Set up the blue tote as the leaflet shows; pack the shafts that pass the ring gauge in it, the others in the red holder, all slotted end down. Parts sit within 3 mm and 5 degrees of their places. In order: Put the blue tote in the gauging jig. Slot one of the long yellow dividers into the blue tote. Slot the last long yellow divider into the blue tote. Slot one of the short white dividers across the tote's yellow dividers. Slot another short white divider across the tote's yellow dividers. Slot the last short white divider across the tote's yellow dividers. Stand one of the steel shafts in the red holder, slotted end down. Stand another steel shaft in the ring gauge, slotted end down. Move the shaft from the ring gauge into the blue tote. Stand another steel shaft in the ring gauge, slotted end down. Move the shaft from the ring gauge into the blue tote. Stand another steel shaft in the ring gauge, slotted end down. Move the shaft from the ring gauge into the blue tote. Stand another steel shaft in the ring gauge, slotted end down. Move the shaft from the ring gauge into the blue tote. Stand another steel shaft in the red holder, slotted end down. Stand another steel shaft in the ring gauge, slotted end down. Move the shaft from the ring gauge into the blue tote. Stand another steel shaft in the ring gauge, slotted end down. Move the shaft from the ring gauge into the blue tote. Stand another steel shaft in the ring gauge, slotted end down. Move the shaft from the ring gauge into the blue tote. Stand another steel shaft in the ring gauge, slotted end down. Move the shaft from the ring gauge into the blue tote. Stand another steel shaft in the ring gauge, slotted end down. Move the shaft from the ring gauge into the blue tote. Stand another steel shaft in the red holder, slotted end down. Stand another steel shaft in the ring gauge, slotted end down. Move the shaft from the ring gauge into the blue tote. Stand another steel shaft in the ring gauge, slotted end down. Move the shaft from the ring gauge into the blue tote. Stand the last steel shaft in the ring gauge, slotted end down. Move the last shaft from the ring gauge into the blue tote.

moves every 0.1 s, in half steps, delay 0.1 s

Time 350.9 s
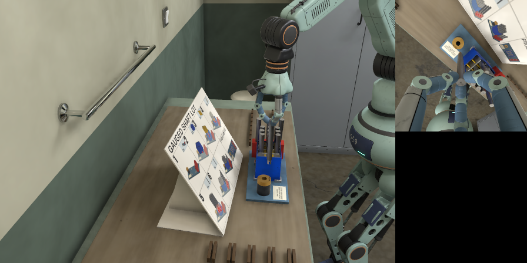C528 R552616495499600499490500600009t500487645i511506646m489506646e623526539

R527492541
R511508517
R504514504
R501510501501500499500
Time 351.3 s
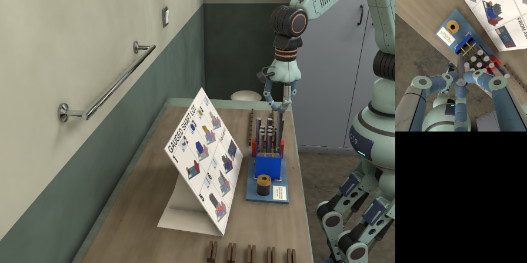C528 R559614504499600499490501600009t500487645i511506646m489506646e630521545

hold
hold
R501512499500500503500
R501528499501500504500
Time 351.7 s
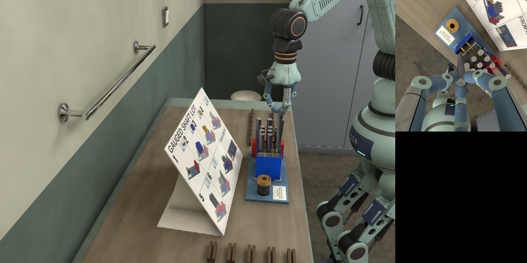C528 R559615504500600500490500600009t500487645i511506646m489506646e629521545

R501556499501500504500i475487483
R501582499
R501588499
R500578500
